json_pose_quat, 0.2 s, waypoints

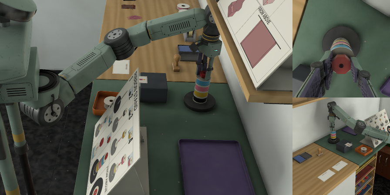R 843 121 151, 0 0 -100, 28 -96 0, 32. Base. Camera 339 -1027 910, 19 79 -59, 98 -19 5
{"arm": {"position": [0.843, 0.121, 0.151], "rotation": [0.000, 0.990, 0.143, 0.001], "gripper": 0.032}, "base": [0.000, 0.000, 0.000]}

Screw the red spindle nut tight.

{"arm": {"rotation": [0.000, 0.991, 0.136, 0.001], "gripper": 0.043}}
